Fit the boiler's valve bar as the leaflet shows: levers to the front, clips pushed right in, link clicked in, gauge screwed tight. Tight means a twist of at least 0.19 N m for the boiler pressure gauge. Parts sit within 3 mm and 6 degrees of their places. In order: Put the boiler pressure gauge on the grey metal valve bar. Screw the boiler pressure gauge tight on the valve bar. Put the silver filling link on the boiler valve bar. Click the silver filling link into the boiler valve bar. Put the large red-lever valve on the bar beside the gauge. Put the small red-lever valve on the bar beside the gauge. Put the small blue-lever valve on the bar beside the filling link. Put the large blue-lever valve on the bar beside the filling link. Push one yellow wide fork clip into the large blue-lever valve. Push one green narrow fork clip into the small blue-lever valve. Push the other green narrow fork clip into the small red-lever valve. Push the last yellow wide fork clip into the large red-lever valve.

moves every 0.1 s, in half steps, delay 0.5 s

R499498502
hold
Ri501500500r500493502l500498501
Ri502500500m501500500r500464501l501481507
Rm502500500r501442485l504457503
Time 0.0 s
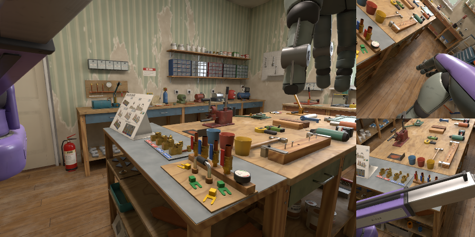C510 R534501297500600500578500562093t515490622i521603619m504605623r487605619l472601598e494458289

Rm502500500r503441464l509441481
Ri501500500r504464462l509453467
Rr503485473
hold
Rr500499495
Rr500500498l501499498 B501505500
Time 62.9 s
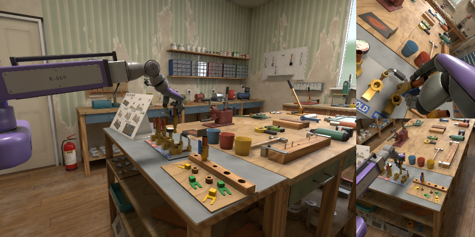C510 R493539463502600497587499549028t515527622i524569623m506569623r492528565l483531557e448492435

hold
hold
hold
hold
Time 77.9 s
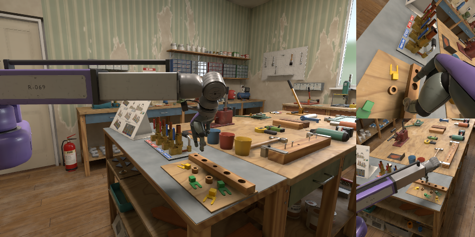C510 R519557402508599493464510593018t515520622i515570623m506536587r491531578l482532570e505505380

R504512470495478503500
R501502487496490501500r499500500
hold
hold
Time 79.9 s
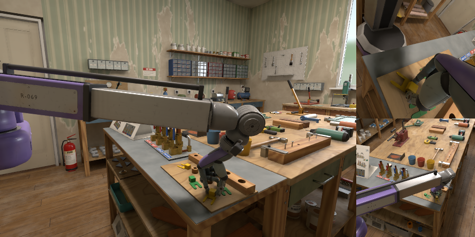C510 R525578372512599492414514549003t515532623i516564622m506536587r491531578l481532571e520522368

R500476500m500498496r500499496l501500496
R498468501m500499496r500499496l501499496
R498470501t502514495i502488497m500499496r500499496l501499496
R498480501m500499496r500499496
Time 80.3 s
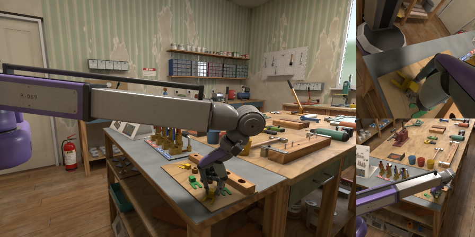C510 R525578372512599492414514549000t515535621i516563622m507534583r491530575l483531566e520522368

Rm500499496r500499496l500500498
Rm500500496r500500496
Rr500500496l500501499
hold
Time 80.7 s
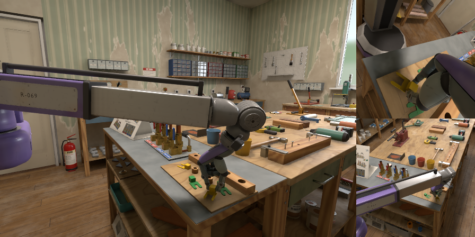C510 R525574372512599492414514549000t515534622i516561622m507532578r491529571l483530561e519517368

R497496503500506500500m500500497r500500496l500501499
R492494510502516499500
R485492523502534499500
R477490537502554499500
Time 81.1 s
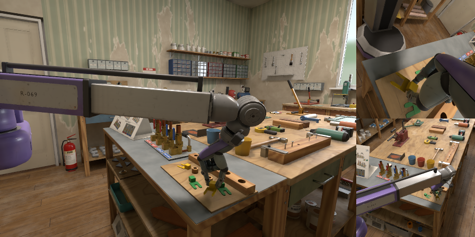C510 R525572372512599492414514549000t515534622i516562622m507532573r492528567l483530558e519517368

R469486548502570499500
R467484554502578499500
R467484554501580498500
R467488554503580497500
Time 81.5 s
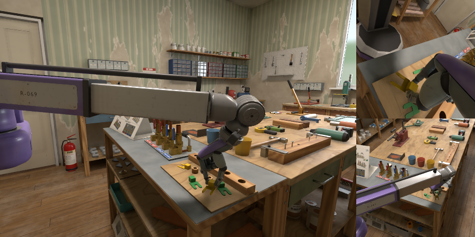C510 R524571375511599491421514560000t515534622i516562622m507532570r492528564l483531556e517516367

R465490555503582497500
R466490557503582497500
R467492556503582497500
R467492554501582498500
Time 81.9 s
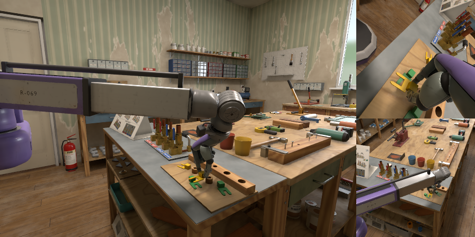C510 R516568386505599487469514594000t515534622i516562622m507532570r492528564l483531556e503513369

R465494555501582498500
R467494554501582496500t503515494m500501500l501500501
R467494554499582496500
R467494554499582496500
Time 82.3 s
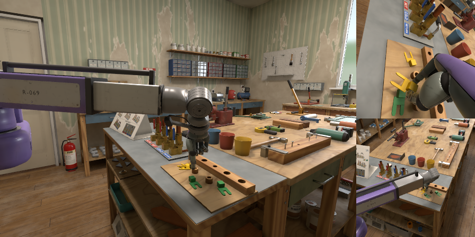C510 R510567396499599487520513597000t515534622i516562622m507532570r492528564l483531556e484512376

R467496554499580496500
R465498555499582496500
R467498554497580497500
R467496554497582497500
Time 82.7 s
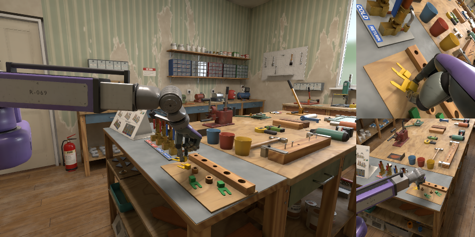C510 R503566408493599489572513569000t516534622i516562622m507533570r492528564l483531556e465511390

R467496554498582499500
R467498554498580499500
R469498554496582501500
R468498552496582501500
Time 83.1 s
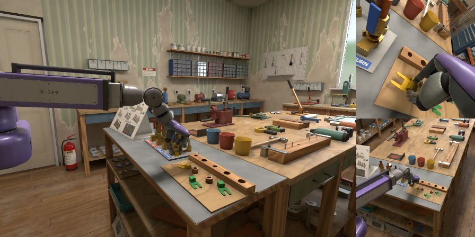C510 R495565421489599494599511510000t516534622i516562622m507533570r492528564l483531556e451511407

R468500552496582501500
R466504552496580501500
R471504545499568502500
R480504532499550502500
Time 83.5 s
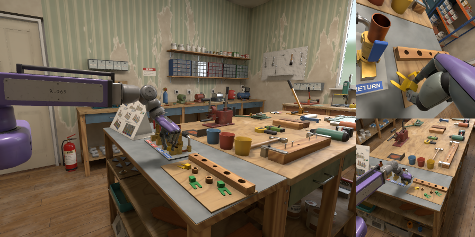C510 R489565431488599499591510460000t516534622i516562622m507533570r492528564l483531556e446511428

R488502518499530502500
R494500508499514502500
hold
R499500498501500502500
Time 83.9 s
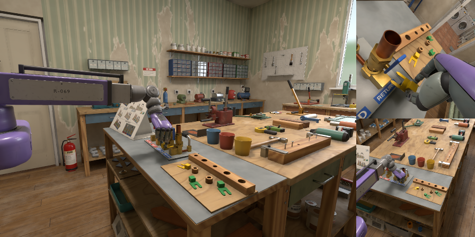C510 R483566442490599504556509417000t516534622i516562622m507533570r492528564l483531556e449511446

hold
hold
hold
R506504500499498502500
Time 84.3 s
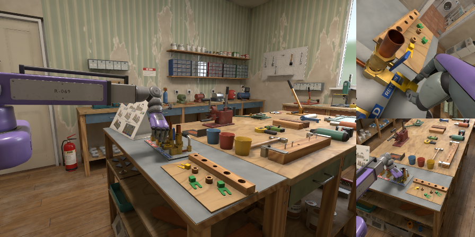C510 R481566444490599504543508410000t516534622i516562622m507533570r492528564l483531556e451512450

R512508505
R519512507497496503500
R521512509497496503500
R523508510
R521502509t502514495
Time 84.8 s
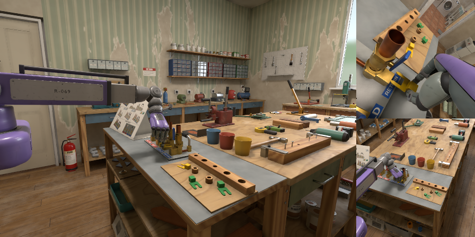C510 R481566444489599505544509410000t516534622i516562622m507533570r492528564l483531556e451512450

R519498509504500493500
R517498508508502483500
R512498505512502474500
R509498504516502469500
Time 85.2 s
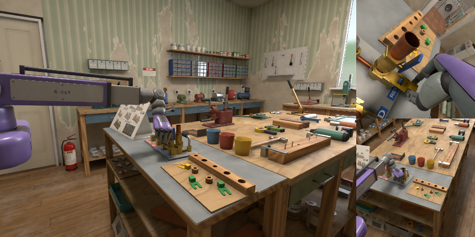C510 R485569446487599502545508411000t516534622i516562622m507533570r492528564l483531556e456515454

R507500502517502464500
R507500502517504464500
R507500502517504464500
R507500502518502466500
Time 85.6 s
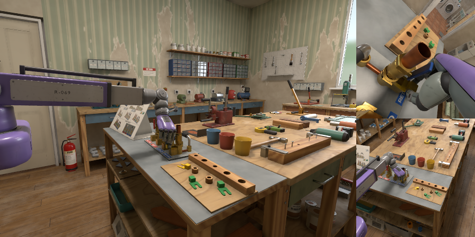C510 R490569449497600507545507411000t516534622i516562622m507533570r492528564l483531556e455515453

R505498503514502476500
R502498501508502485500
R500498500504500493500
R500498500501500496500
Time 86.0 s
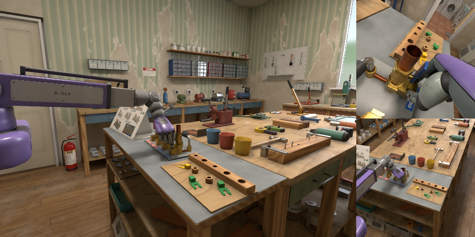C510 R493569450522596519545507411000t515534622i516562622m507533570r492528564l483531556e446517448

hold
hold
R502496499t503510497i501491498
Rt501504499i500497499r500500499
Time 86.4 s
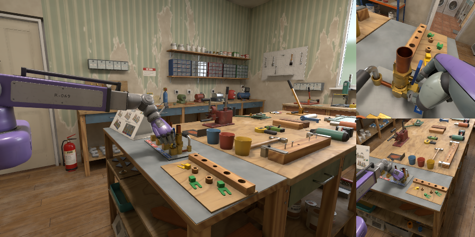C510 R494569451534591526546508411000t514534622i516562622m507533570r492528564l483531556e441520446

Rt500499500i500501500r500499500l500499500
Rr499500500l499500500
Ri500501500r500500499l500501500
R499496498t501499500r500501500l501501500
R497486497t501497499i500503500l501500500
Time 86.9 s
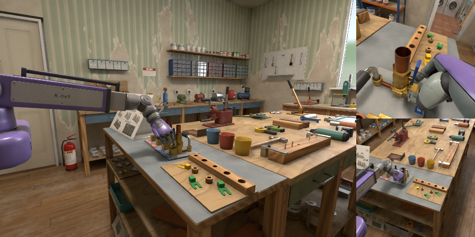C510 R494569451535590525545507411001t514532622i516563622m507533570r492528565l483531556e441520446

R492476492t501493500i500507501m500500504r500500503l500499504
R475470476501506502500i499506500m500501506r500499505l500499507
R464472452499518504500t500497500m500502511r500502509l500500506
R482478424499540511500t500499500m500502507l500501508
R512486404500562516500m500503505r499503506l500501507
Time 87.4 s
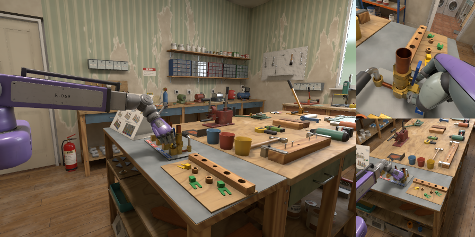C510 R494568451535590525545507411003t514531622i516564623m507533570r492529565l483531556e441519446

R537494399501574518500m500501503r499501504l500501507
R552498401503576520500i500499500m499501503l500501503
R564502406507578519500r500500501l500501502
R573504410509578518500m500501502l500501502
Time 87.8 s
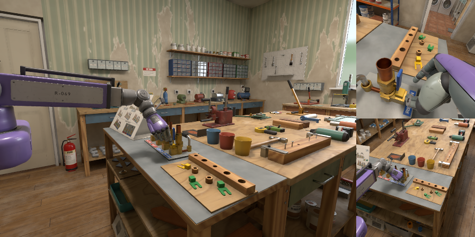C510 R489562439534592518527509404012t515526622i515570623m507535581r492530574l483531565e439513441

R578506413510576516500m500500502
R581506414512574513500
R578510413514576513500m500500502
R576512413517574510500
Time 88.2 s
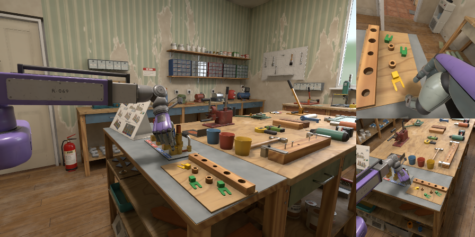C510 R498562421529595506478513403013t515525622i515569623m506536584r491531578l482532569e464510434

R572514414516570506500
R564514423515564502500
R548510440513548501500
R529506461508530500500
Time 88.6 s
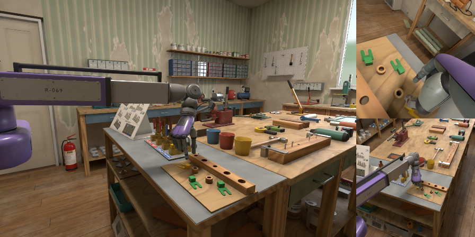C510 R515564403521598501429516431013t515525622i515569623m506536586r491531579l482532570e497510418

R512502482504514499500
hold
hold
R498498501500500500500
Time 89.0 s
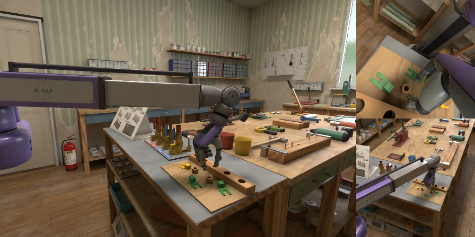C510 R528567387518598503406518471013t515525622i515569623m506536587r491531579l482532570e519512395

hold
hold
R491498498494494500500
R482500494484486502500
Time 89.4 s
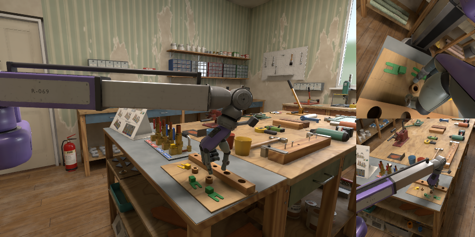C510 R530568385519598504404519478013t515525622i515569623m506536587r491531579l482532570e521512391

R469502492472476503500
R458504491459466503500
R450506491452460498500
R448508491451458496500
R459506492462466496500
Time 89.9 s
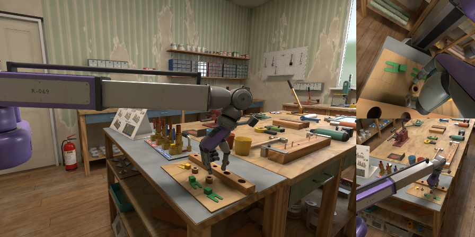C510 R529568384518598500405517473013t515525622i515569623m506536587r491531579l482532570e520513394

R473504493476478496500
R488500495489490497500
hold
hold
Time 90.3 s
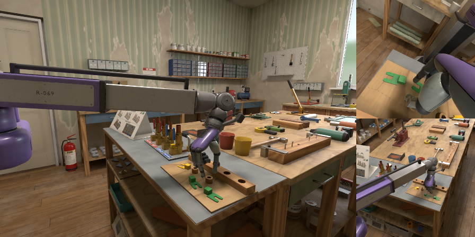C510 R520569381522594475417505445013t515525622i515569623m506536587r491531579l482532570e505519408

R505508495
R509518487
R515528479
R519530476t500502500i500502500
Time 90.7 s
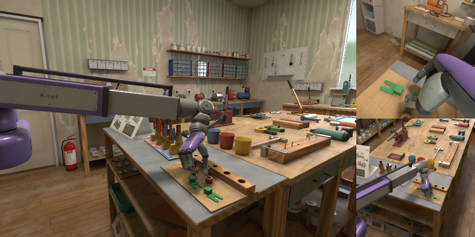C510 R516570380527591468423500436013t515525622i515569623m506536587r491531579l482532570e498522411

R515528479499500498500t500505500i500499500
R510520485i500495500
R504510491t500504500i501492499
R503504495t500504500i501493499
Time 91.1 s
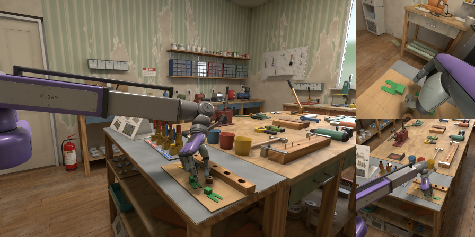C510 R518572379527591467423500436013t515525622i515569623m506536587r491531579l482532570e500526410

Rt500504500i500499500
Rt500499500i499506501
Rt500504498i500501500m500499499r500500498l501500500
Rt501512496i501490498m500498496r500499496l501499497
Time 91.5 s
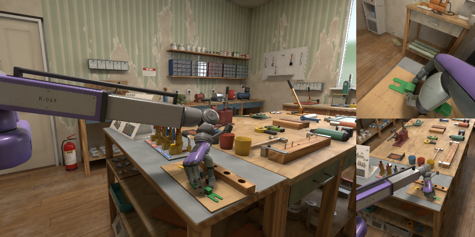C510 R521578375527590467423500437007t515530622i515566623m506536587r491531579l482532570e502530407

Rt501516495i502485497m500498496l501499496
R498496501t501511497i501489498m500498496r500499496l501499496
R498486501t501505499i501494499m500498496r500499496l502499496
R498476501t501504499i501497500m500498496r500499496l501500496
